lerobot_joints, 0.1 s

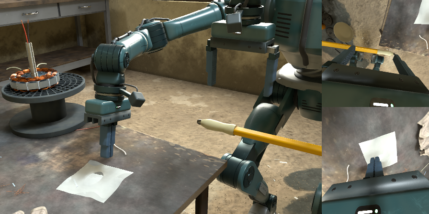R joints 74 36 -71 64 71 -78 -73, 633 -270 58, 24 6 -97, 96 15 25, 1. L joints 102 5 -87 73 100 -97 69, 480 -34 219, 0 0 -100, 0 -100 0, 110. Torso joints 124. Camera 1075 221 432, -74 -56 -38, -60 80 -2
{"right_j1.pos": 73.8, "right_j2.pos": 35.6, "right_j3.pos": -70.9, "right_j4.pos": 63.7, "right_j5.pos": 71.1, "right_j6.pos": -78.5, "right_j7.pos": -73.3, "right_grip.pos": 1, "left_j1.pos": 101.9, "left_j2.pos": 5.0, "left_j3.pos": -86.8, "left_j4.pos": 72.8, "left_j5.pos": 100.1, "left_j6.pos": -97.5, "left_j7.pos": 68.9, "left_grip.pos": 100, "t1.pos": 123.9}

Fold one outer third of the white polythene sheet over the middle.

{"right_j1.pos": 73.7, "right_j2.pos": 34.6, "right_j3.pos": -71.5, "right_j4.pos": 62.0, "right_j5.pos": 70.2, "right_j6.pos": -77.2, "right_j7.pos": -77.3, "right_grip.pos": 0, "left_j1.pos": 101.9, "left_j2.pos": 5.0, "left_j3.pos": -86.8, "left_j4.pos": 72.8, "left_j5.pos": 100.1, "left_j6.pos": -97.5, "left_j7.pos": 68.9, "left_grip.pos": 100, "t1.pos": 123.8}
